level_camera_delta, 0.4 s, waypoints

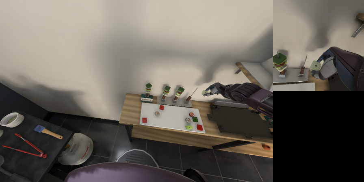R 417 443 336, -26 94 21, 56 -3 82, 16, tips 13 19 104, 13 58 105, 6 38 53, -8 34 48, -18 34 44. Base. Head 8 52. Camera 650, 0 79 62, 100 0 0

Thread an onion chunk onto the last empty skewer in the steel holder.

R496483528500507500485t501509498i501491498m500500500r500501499l500501499 B500500500
